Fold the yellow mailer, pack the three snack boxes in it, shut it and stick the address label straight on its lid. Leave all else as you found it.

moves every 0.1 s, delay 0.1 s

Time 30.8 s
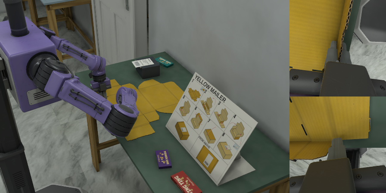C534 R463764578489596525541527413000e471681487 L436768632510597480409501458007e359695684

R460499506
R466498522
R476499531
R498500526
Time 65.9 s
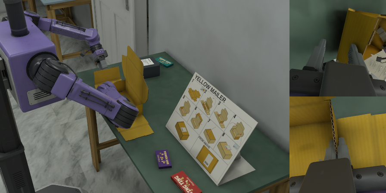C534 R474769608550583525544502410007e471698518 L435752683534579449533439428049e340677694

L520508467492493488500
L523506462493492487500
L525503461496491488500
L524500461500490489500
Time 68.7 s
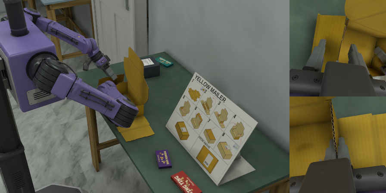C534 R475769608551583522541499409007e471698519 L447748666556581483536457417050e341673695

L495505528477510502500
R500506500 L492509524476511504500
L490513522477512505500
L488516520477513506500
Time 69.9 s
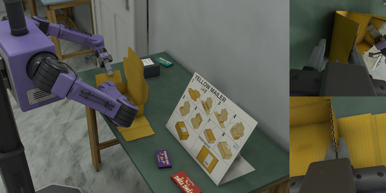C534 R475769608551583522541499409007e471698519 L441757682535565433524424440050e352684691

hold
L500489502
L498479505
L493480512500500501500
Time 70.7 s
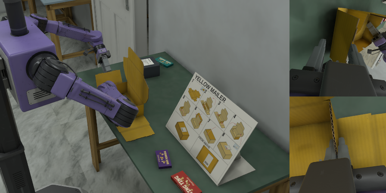C534 R475769608551583522541499409007e471698519 L437753687533565432525424440050e350681692

L498531500499503503500
L499523499
hold
hold
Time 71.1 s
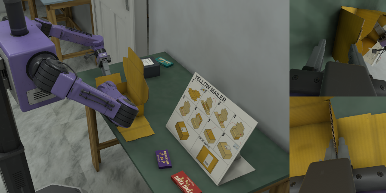C534 R475769608551583522541499409007e471698519 L437760687530564430526424441050e355685690

L500509498501501502500
hold
hold
hold
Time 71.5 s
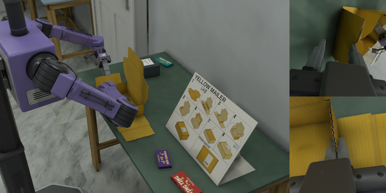C534 R475769608551583522541499409007e471698519 L437761688530564429526423442051e357686689

L498505503
L496504509
L493507514
L492509515502500501500
L494509511
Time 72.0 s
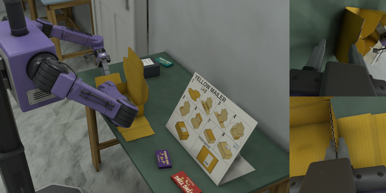C534 R475769608551583522541499409007e471698519 L435761690529564429526424441050e357686689

L496506507
hold
L499502502
hold
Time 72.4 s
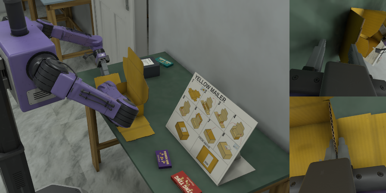C534 R475769608551583522541499409007e471698519 L434763692530565430526424440050e357687689

hold
L501501500
hold
L501500501
L499496506
L497491511
L497491512
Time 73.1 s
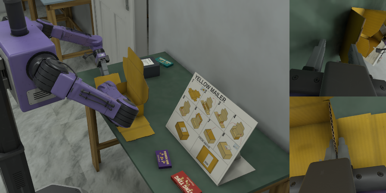C534 R475769608551583522541499409007e471698519 L434763693529565430526424440050e357687689

hold
hold
hold
hold
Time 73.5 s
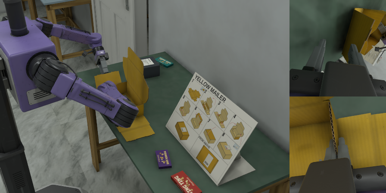C534 R475769608551583522541499409007e471698519 L433760695529565430526424440050e357685690

L505507489497500499500
L508513478494500498500
L513515467493500497500
L515512462
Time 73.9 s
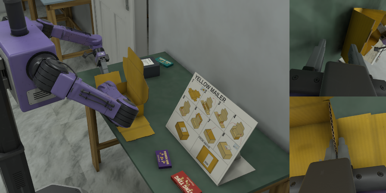C534 R475769608551583522541499409007e471698519 L434762692530563428525422442050e358686689

L517507461e495506498
L517504460e494504499
L516502465
L513501471
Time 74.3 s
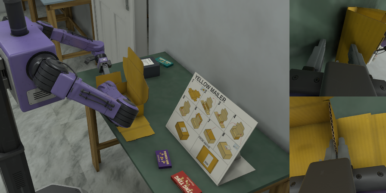C534 R475769608551583522541499409007e471698519 L438764680531560426524420445050e357689688

L509501481
hold
hold
hold
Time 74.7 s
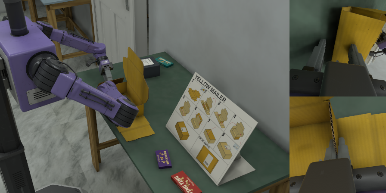C534 R475769608551583522541499409007e471698519 L441764674531560426524420445050e357689688

hold
L504500492
L508498485500499500500
L510492481501498499500
L511486481503496498500
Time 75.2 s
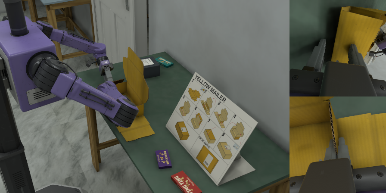C534 R475769608550583522541499409007e471698519 L442764672532560426524420445050e356689688

L512481483505493497500
L513479485506491495500
L515479484508489493500
L516481482509487492500
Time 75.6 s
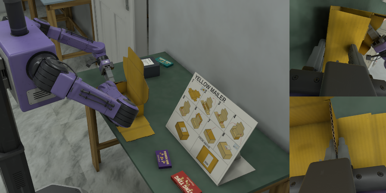C534 R475769608550584522542500409007e471698519 L444760668537562431525422443050e352685690

L516485484511486492500
R500506500500500499500 L515489485511487492500e483491504
L511493489508491494500
hold
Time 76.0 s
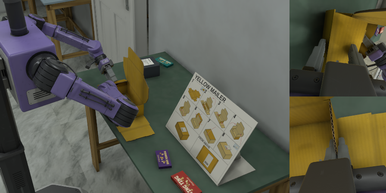C534 R475769608550584522541499409007e471698519 L448755663550566444527426438050e346681693

hold
L502500499500499499500
hold
hold
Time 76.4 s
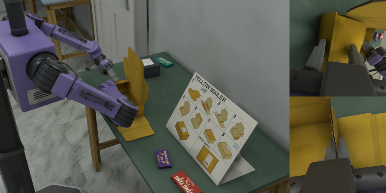C534 R475769608550584521541499409007e471698519 L450753661555566449528428436050e344681693

hold
L506501496506497499500
L511501492512495497500
L513502490517493497500
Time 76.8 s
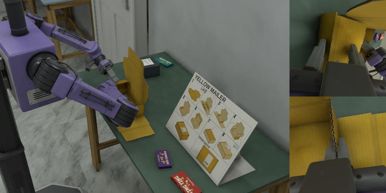C534 R475769608550584521541499409007e471698519 L451754660557568453528430434050e345679693

L511503491520494498500
L508504493521495500500
L506505495521496501500
L505506498522496501500
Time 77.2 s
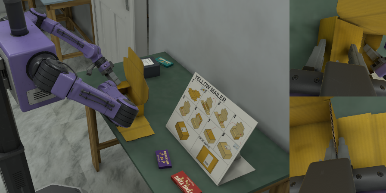C534 R475769608550584521541499409007e471698519 L453754658559574469531444424050e349674694

L505507499522497502500
L505508501523497502500
L504508502523497503500
L503510504523497503500
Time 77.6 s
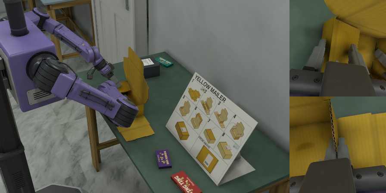C534 R475769608550584521541499409007e471698519 L454756657559580489535463414050e353674694

L501512506523498504500
L499516509523499505500
L497519511522499506500
L496523509516499505500e514515492
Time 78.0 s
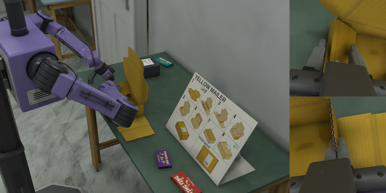C534 R475769608550584521541499409007e471698519 L454759658556582509537485408050e358677692

L496525506510500504500
L496521503
L498514502502500502500
hold
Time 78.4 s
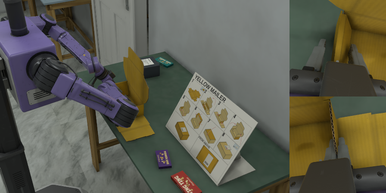C534 R475769608550584521541499409007e471698519 L453765660553583519538497407050e361681690

hold
hold
hold
L500501502502500501460
L500501502503500501460
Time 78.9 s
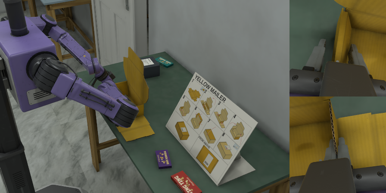C534 R475769608550584521541499409007e471698519 L453766660553583519538497408050e362682690

L500501504503500501464
hold
L501502501501500501500
L501502501498500500500
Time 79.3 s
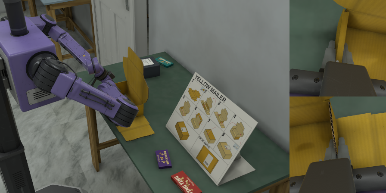C534 R474769608550584521541499409007e471698520 L453766661552583521538499408013e362682690

hold
hold
hold
hold
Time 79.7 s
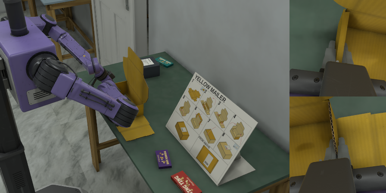C534 R475769608550584521541499409006e471698520 L453766661552583521539499408013e362682690

L501503500497501499509
L501505500
L501508500
L501510501499500500509
L501512501
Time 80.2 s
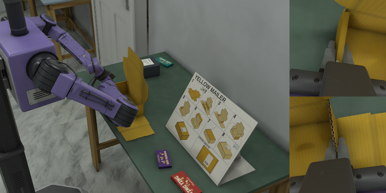C534 R475769608550584521541499409006e471698520 L453766661553583520539498408014e361682690

L501513501499500500509
L501513501
L501513501
L501513501
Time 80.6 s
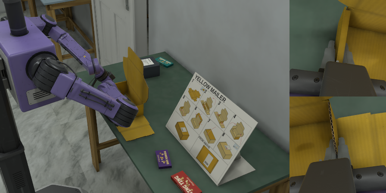C534 R475769608550584521541499409006e471698520 L453768661552583519539497408015e362682690

L501513501
L502514501
hold
hold
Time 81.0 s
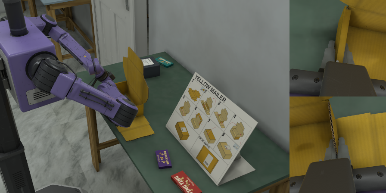C534 R475769608550584521541499409006e471698520 L452768661551584519539497408015e362682690

L502513502
hold
hold
R500501499501501499519 L502509501503501498490
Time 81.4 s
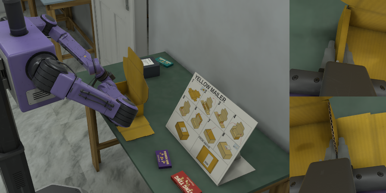C534 R475769608550584521541499409006e471698520 L452768661550584519539497408015e363682690

R500497498502502499500 L503505500504501499500
R500496498 L503504499503501498493
R499493499 L503504499502500498493
R496477498 L503504499501500497493
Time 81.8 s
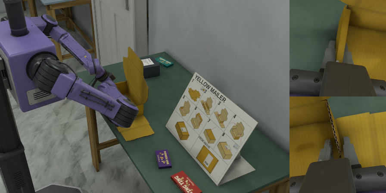C534 R474768607550584521539499408025e471698519 L452768661549584521538500408013e363682689

R493460496501500500500e505491491
R491447490500500503500e508485484
R491446483500500507500e509481476
R495457473499499514500e509476464
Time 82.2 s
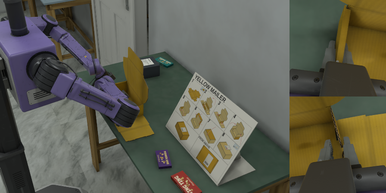C534 R473759606551583522539501408025e472696517 L452768661550584520538500407013e363682689

R500473464499498519500
R507487457500497523500
R513497452501497524500
R520505449503497524500
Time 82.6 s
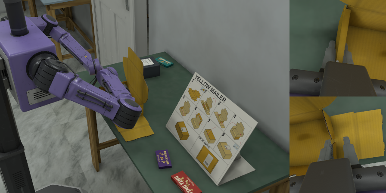C534 R471748597536590522540506409025e474688505 L452768661550584520538500407013e363682689

R526511448504497523500e482473437
R531514447505497522500
R533517447505498522500
R531521451506497521500
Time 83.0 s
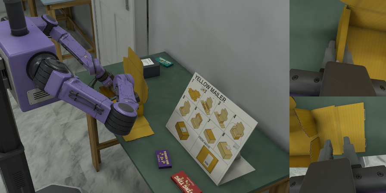C534 R478751581512596526540519410025e470680485 L452768661550584520538500407013e363682689

R526525457508497520500
R519528468509497517500
R512528478509498513500
R507522488
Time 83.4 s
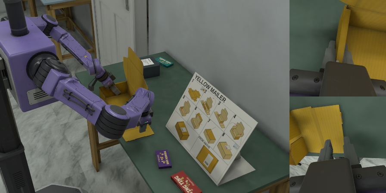C534 R486758566489593534537536414025e465675475 L452768661550584520538500407013e363682689

hold
hold
R500502500
R500501500
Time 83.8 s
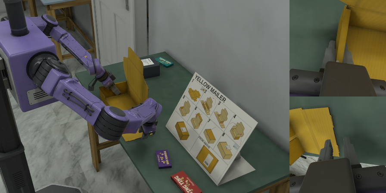C534 R487762564484591538535541416025e465675475 L452768660550584520538500407013e363682689

hold
R500502500500500500475
R499508501 L502504500498499496500
R498515501500500501500 L502503500495499495500
R498522501 L502503501493499494500
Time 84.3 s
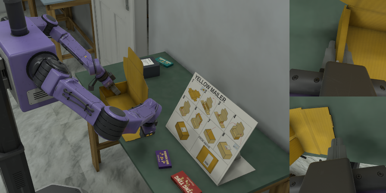C534 R487763564485591538535541416000e465675475 L452768660550584520538500407013e363682689

R498523502500501501500 L502503501492499493500
R496518506 L502503501493499494500
R494511511501501500500e501510506
R493505516e501511507
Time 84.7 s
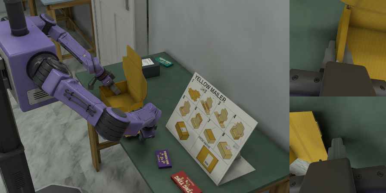C534 R486769565484591538535541416000e465678477 L452768661552584514538491408013e361681690

R493501518502500501500 L502503500500500497500
R494495516507500503500 L502503499503500498500
R496490512512500505500 L502504499506500499500
R497487509516500507500 L502504499509500501500
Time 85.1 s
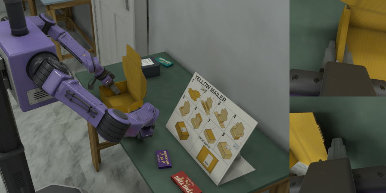C534 R484770570483590540534543417000e466681479 L452768661553584513538490408013e360681691

R497487508518500508500 L502504499510499501500
R497489508519500508500
R499491508519500508500
R499492507519500508500
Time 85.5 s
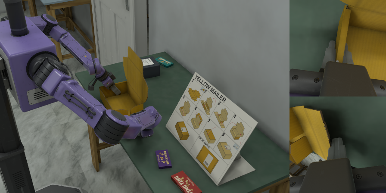C534 R483766572477580555530559425000e464680477 L453768660550584519538499407013e363681690

R499493506519501507500
R499495505514501505500
hold
R500498502504500501500
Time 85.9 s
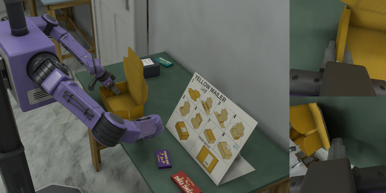C534 R482764574471567569525575438000e462682475 L453768660550584520538500407013e363681689

hold
hold
hold
R501501500500500500540
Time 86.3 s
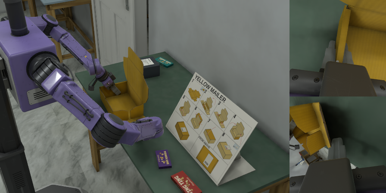C534 R482764574471564571524577441000e462682475 L453768660550584520538500407013e364681689

R501501500500500500540
R500501500500500500540
R500500501500500500516
hold
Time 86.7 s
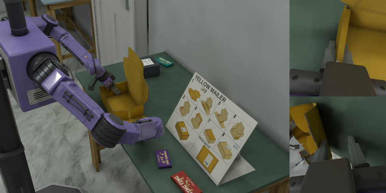C534 R482764574471564571525577441050e462682475 L453768660549584520538500408013e364681689

hold
R499500503
R495501514501500501500
R489501527502500502500
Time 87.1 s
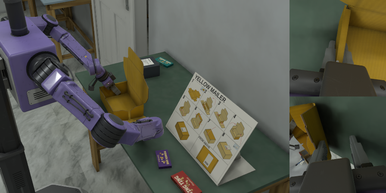C534 R482764574471564571524577441050e462682475 L453768660549584520538500408013e364681689

R485501538e505516516
R480501546502500501500e506519520 L503504498501500497500
R480501550 L502504498
R483496545501501499500
